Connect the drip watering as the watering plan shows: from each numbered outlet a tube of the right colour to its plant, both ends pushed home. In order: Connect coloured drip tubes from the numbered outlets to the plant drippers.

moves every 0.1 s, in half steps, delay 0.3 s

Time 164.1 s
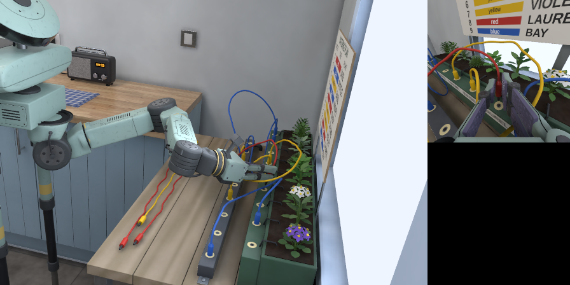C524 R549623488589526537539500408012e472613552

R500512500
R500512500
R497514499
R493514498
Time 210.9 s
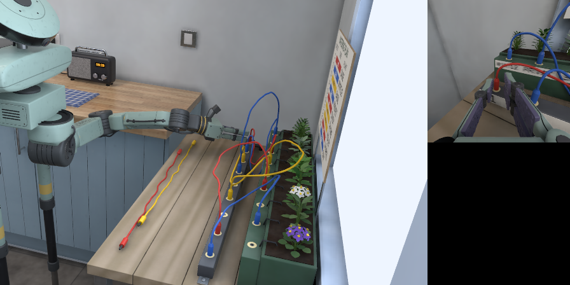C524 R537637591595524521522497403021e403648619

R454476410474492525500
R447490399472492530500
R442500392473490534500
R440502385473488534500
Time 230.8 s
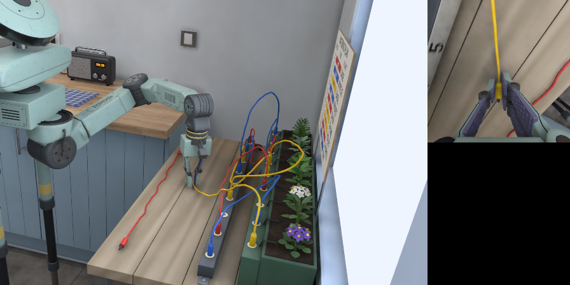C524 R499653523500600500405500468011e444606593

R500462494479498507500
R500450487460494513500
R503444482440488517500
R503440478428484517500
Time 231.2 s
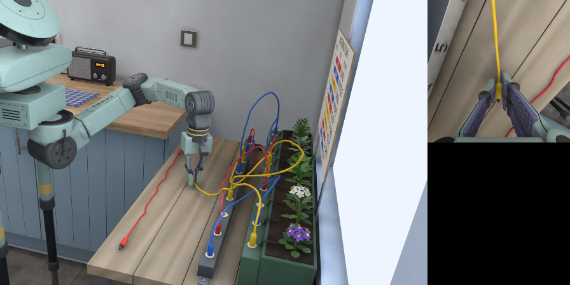C524 R500649522498600494406496467011e444607594

R504436473420480513500
R505436471417476510500
R507442470418470507500
R509450470422464504500
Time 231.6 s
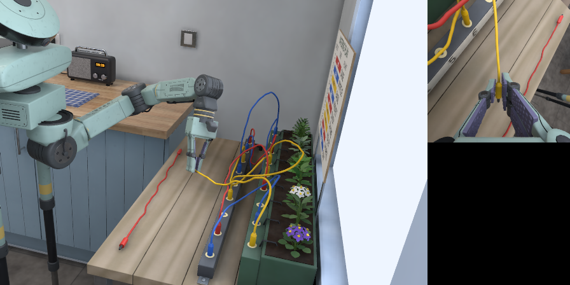C524 R500636518491584446411469466011e441621602

R511462469427458500500e443616533
R512474467434456496500e438616524
R512486467440456490500e436604516
R512492467449456485500e437588512
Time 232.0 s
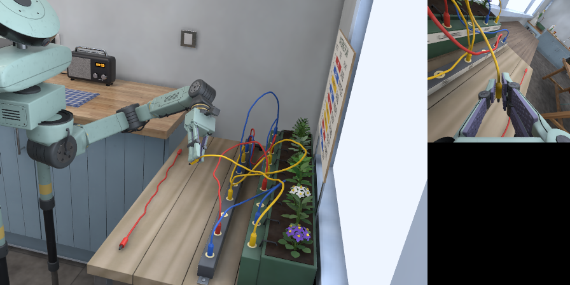C524 R502626511509542410421448468011e432645610

R510494467458458480500e449562506
R510494465462462474500e460532507
R507496464471470467500e478508505
R507496464480476462500
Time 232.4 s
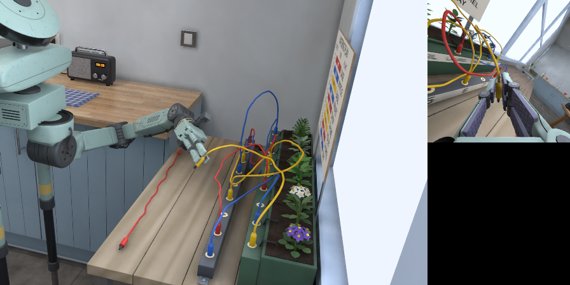C524 R505624504541505409426443464011e420663612

R505498465490482463500
R503500463500486462500e523372512
R503500463507486464500
R509500468513482469500
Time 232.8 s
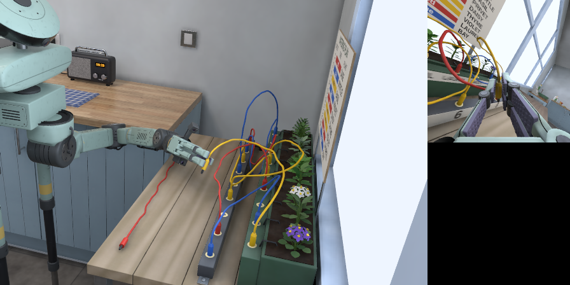C524 R508623497554478419420456458011e418655615

R511500469517474474500
R512500467519468479500
R513502469520464485500
R514502470520462491500e544398440
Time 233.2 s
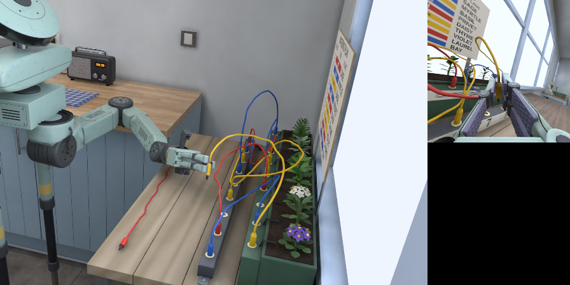C524 R509622489558471424419480445011e426628612

R512502473519460500500e544428442
R510502472518462509500e543444444
R509502476516468516500e533448447
R507504477515474520500e525450448
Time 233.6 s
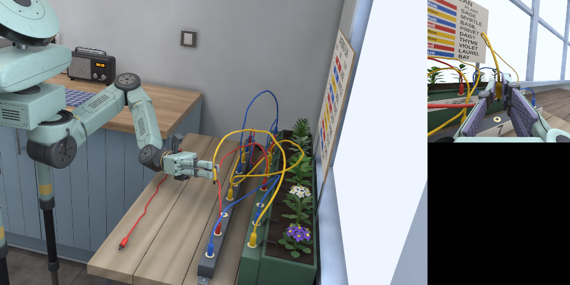C524 R512623483576477439436495423011e435606600

R508506479515478527500e517452455
R510512478516484529500e511460461
R520522477517490528500e514474466
R532530475517494526500e524492469
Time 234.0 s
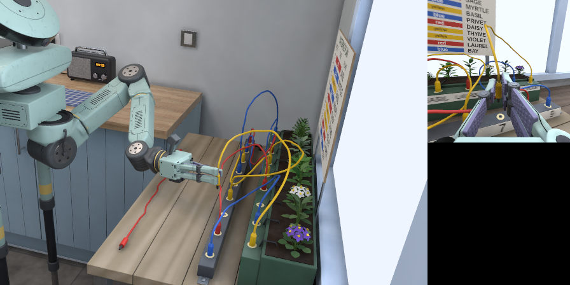C524 R514624478589495455454498411011e441596589

R533536477509498516500e538526481
R526538483e545554496
R517532493e535556505
R506522498e521544508
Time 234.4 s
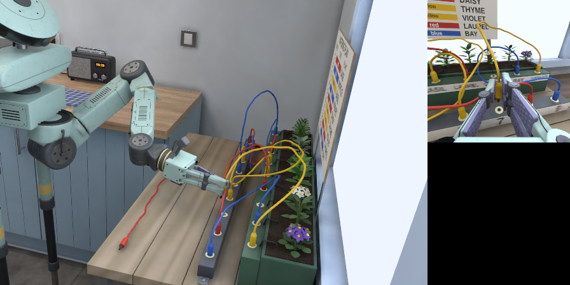C524 R520630473590515460459500409011e447595583

R500512500e513534508
R500506500e509526510
Re506514504
hold
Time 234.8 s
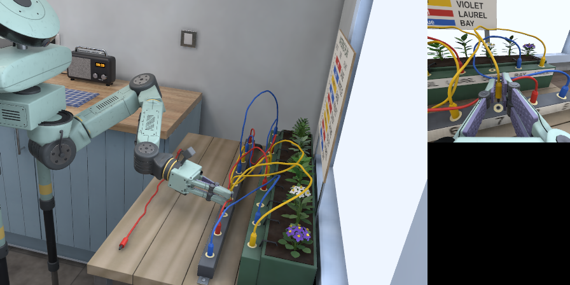C524 R522635472590515460459500409011e452605584

hold
hold
R498510501e506516504
R498518501e511532507
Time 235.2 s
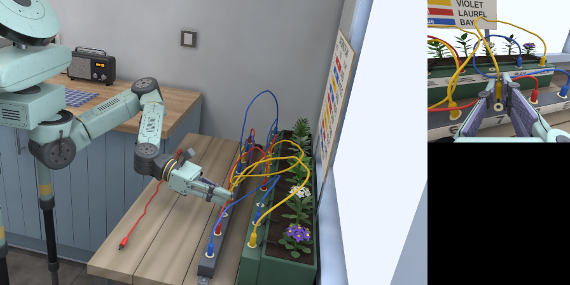C524 R522635472590515460459500409011e453607584

R498518501e511536507
R498514501e509534508
R496514501e506524504
R496514501e503512503
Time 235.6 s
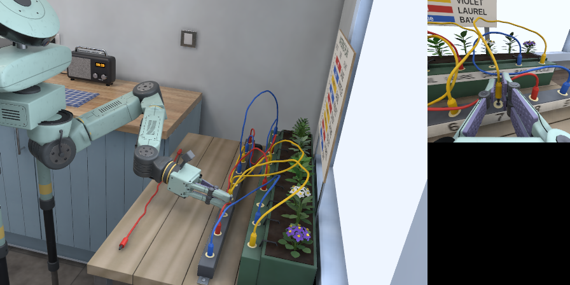C524 R521638472590515460459500409011e455612585

R496516501501500502500e503508501
R496522501
R494528502501500504500
R494532502501500502500
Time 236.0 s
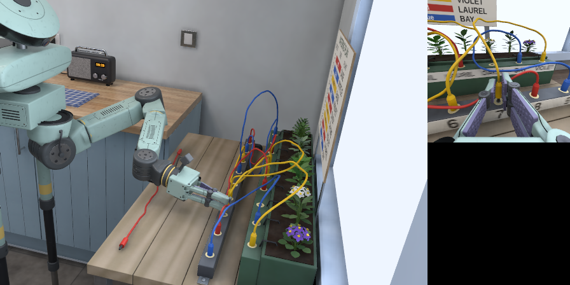C524 R521639473591513460459500409011e456616586

R497524503
R497524503501500502500
R498520501
R498520501
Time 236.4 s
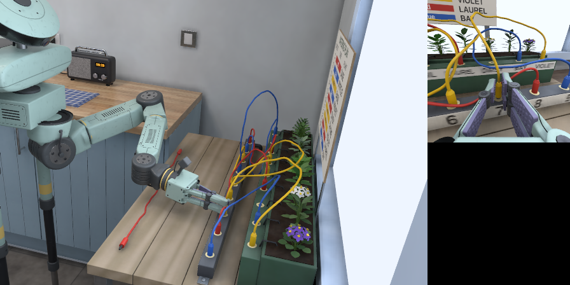C524 R520642473591511460459501409011e457619586

hold
hold
R498510501
R498502501
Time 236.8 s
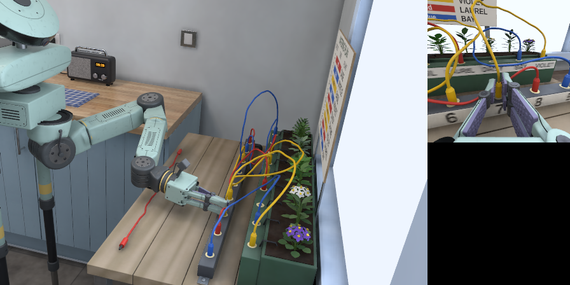C524 R520642473591509460459501409011e457620586

R498500501
hold
hold
hold
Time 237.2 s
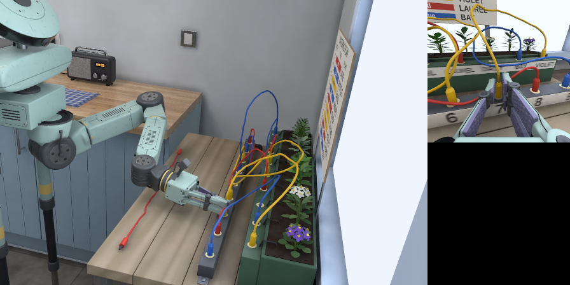C524 R520642473591511460459501409011e457619586

R498500501501500502510
hold
hold
hold
R493498504
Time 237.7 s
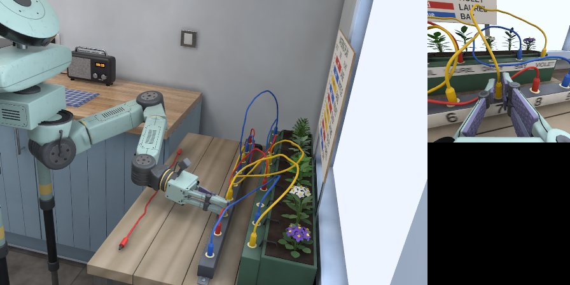C524 R520642473591512460459500409017e456619586

R480494511
R464482512496498506500
R452468507488492514500
R448458496482484523500
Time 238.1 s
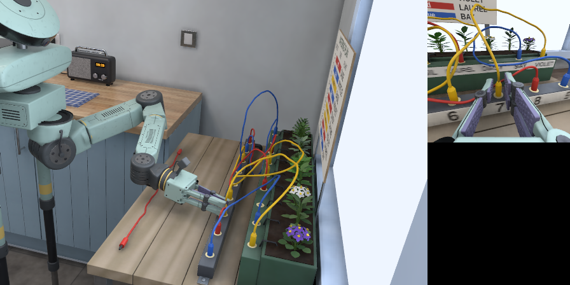C524 R518641474591512460459500409021e455618587

R453454484476480529500
R454456475471476534500
R453466473470474539500
R446478469470470545500
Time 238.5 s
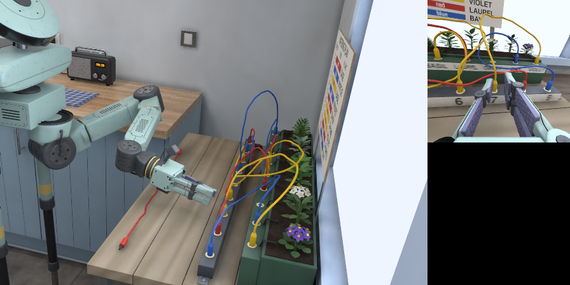C524 R508633474592522466470483406022e456613584

R440492465470468552500e542480409
R437500461472466555500
R437502459474464557500
R434504458476460556500e527484401
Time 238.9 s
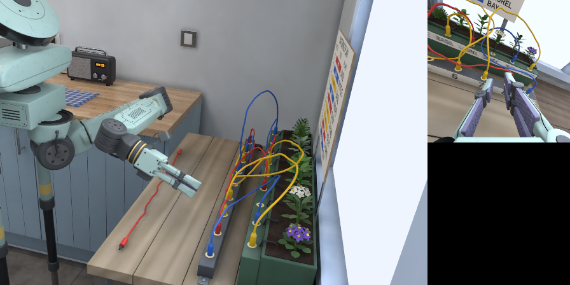C524 R496628467586545478499457410022e464609568

R435508460480458555500e507462418
R437514461482456556500e502468428
R440520463482454556500e510494432
R443528466484452555500e512508439
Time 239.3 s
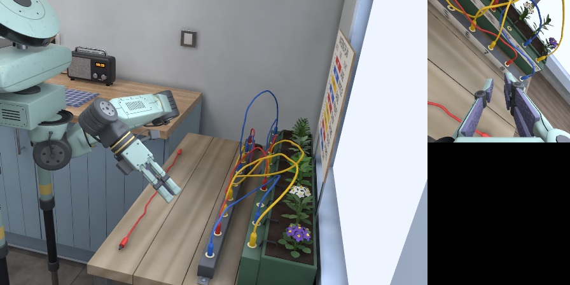C524 R482629459566574489543450425021e469604549

R446532469488452554500e502494460
R453534473493454549500e502496472
R461534477494456546500e509514474
R471534482496462539500e513530483
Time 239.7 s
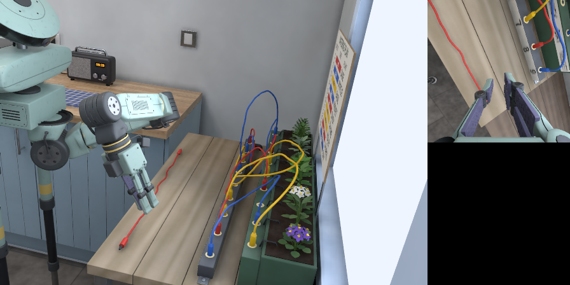C524 R470635452534594498582469452021e471603537

R482532489498468532500e512532492
R489528493499478523500e510524497
R495522497
R500514500499498503500
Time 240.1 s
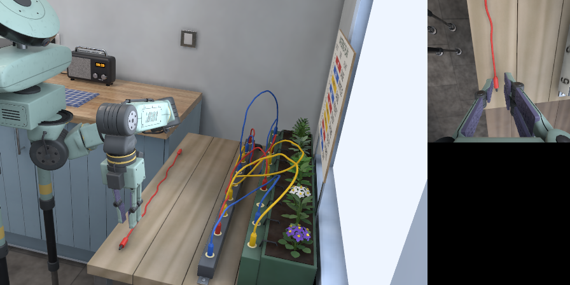C524 R463642448505600501598495479021e473607533

hold
hold
hold
R501506497500500500496
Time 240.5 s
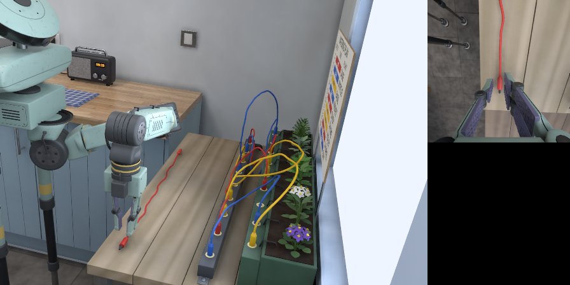C524 R463645447500600500599500484021e474609533

R501514497
R501520497500502500500
R502524499
R502526499
R502526499
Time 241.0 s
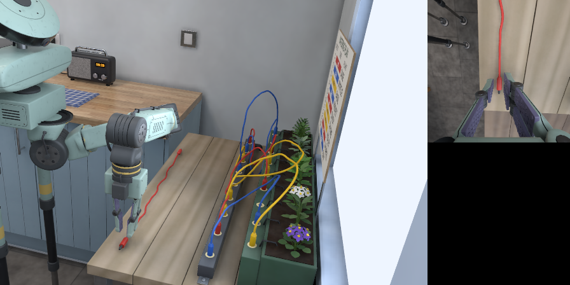C524 R463647447500600500599500484018e474611533

R500522500
R500516500500500500482
R500508500
hold
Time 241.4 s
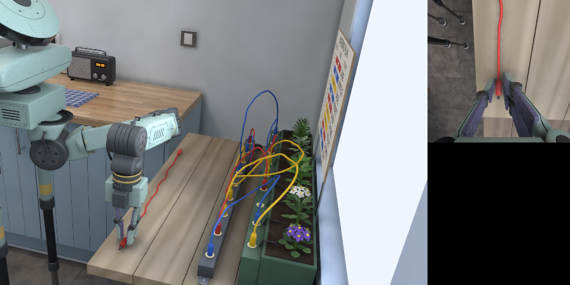C524 R463652447500600500599500483018e475614534

hold
hold
hold
hold
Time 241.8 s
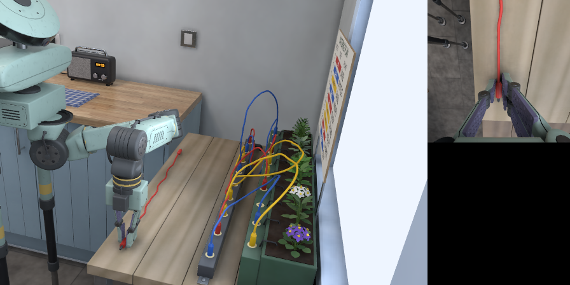C524 R463653447500600500599500483012e475614534

hold
hold
R498492501
R503476501501502497500
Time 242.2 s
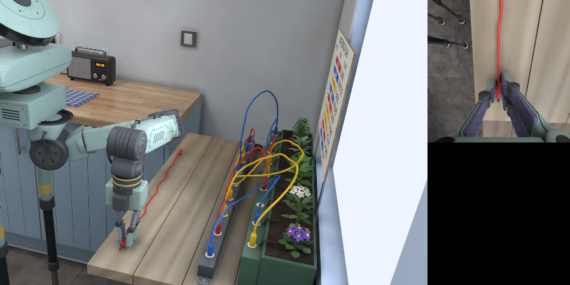C524 R463653447500600500599500483011e475614534

R514458506501514489500e490470501
R529446512502528480500e487464506
R545436521505540471500e484460509
R556430524509548463500e482458516
R568424529512554458500e481458525
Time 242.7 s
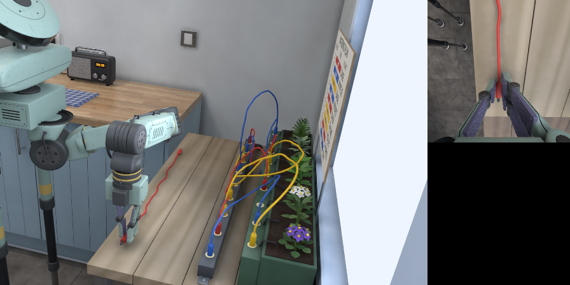C524 R465647448505600500597495476011e474609534

R576418532515558455500e478460536
R583416536518560450500e477464547
R586418538519558448500e477474558
R589420536521556447500e477482566
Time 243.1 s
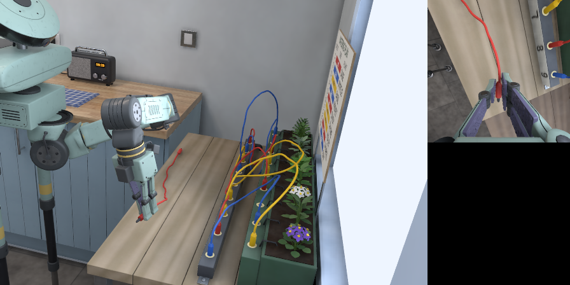C524 R478632453532595500577474442011e470601539

R592424538523556446500e478494574
R590432538525552446500
R587440535525550446500e495540571
R593450529523546448500e502556566
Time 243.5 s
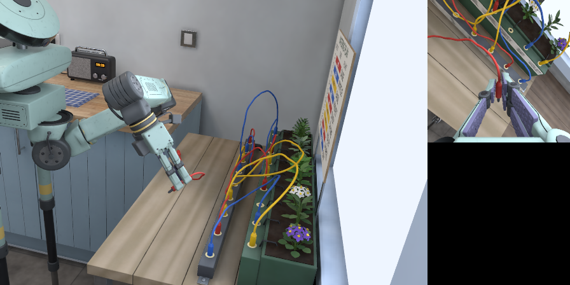C524 R497614461563577492533464413011e465597553

R599464521522542451500e497552562
R603478513521538453500e495550556
R601494506518534457500e498554547
R594504499513528462500
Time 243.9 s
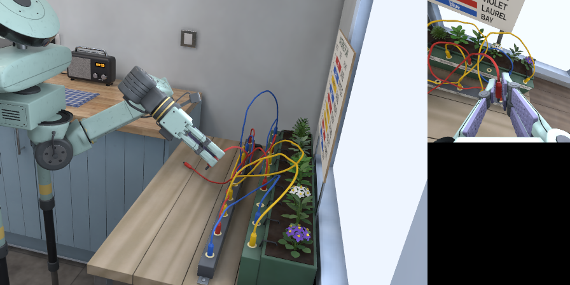C524 R517602468583552478488477403011e464605567

R582514495509522470500
R558528490503512482500
R536544488500504494500
R518558490
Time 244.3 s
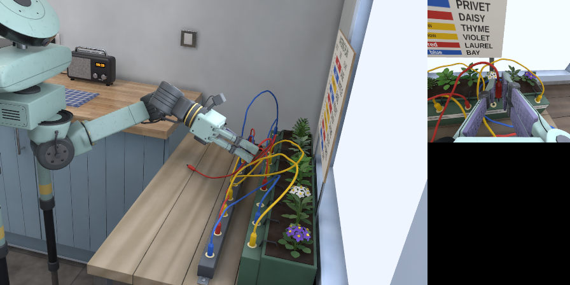C524 R538600469588530464463498407011e464616574

R505562496
R500562500
R500558500
R500546500
